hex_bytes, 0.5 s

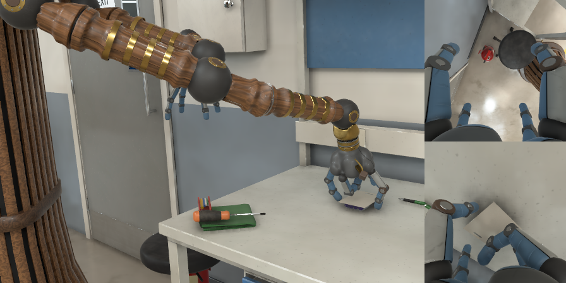R 400 509 1352, 19 96 20, -72 0 70, 105, tips 0 -62 179, -26 0 113, 0 62 179, -110 0 179. L -94 303 1884, 0 100 0, 48 0 -88, 195, tips 0 110 179, 110 0 179, 0 -110 179, -110 0 179. Camera 531, -1 22 98, 100 6 0

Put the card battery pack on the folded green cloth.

8008008008008008008D78008918018008008008007B980F800800800800800800800800800000800800800800800800800800800800800800
